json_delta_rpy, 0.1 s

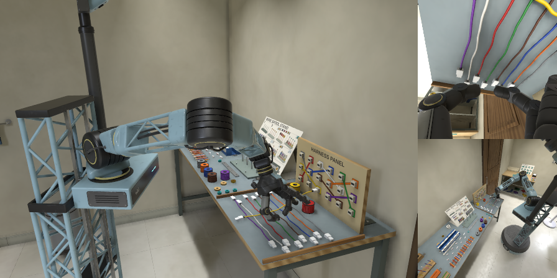R 692 67 79, 33 -26 -91, 73 68 7, 24, tips 0 -25 158, 30 123 158, 0 23 160, -30 125 157. Base. Camera 555 -997 719, -12 95 -29, 99 11 -4

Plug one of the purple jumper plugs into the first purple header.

{"arm": {"position": {"x": -10.2, "y": -16.0, "z": -9.1}, "rotation": {"roll": 0.0, "pitch": 0.2, "yaw": -5.1}}}
